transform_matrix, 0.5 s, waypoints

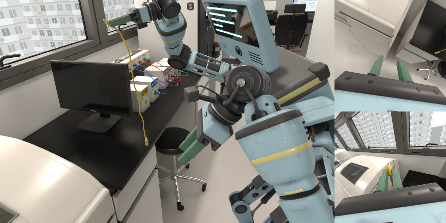R 627 -75 1412, 96 21 -21, 21 -98 -1, 13. L 440 357 1166, 60 -11 -79, -17 -99 1, 38. Base. Camera 491 806 1504, -3 -89 -45, -100 7 -6
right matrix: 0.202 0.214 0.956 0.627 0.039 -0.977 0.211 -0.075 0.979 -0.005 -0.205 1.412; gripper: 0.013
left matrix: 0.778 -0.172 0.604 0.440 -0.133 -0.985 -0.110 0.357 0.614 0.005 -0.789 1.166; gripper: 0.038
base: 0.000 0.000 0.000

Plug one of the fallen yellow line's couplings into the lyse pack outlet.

right matrix: 0.187 0.206 0.960 0.703 0.034 -0.978 0.203 -0.077 0.982 -0.005 -0.190 1.417; gripper: 0.000
left matrix: 0.778 -0.173 0.604 0.441 -0.133 -0.985 -0.111 0.357 0.614 0.006 -0.790 1.166
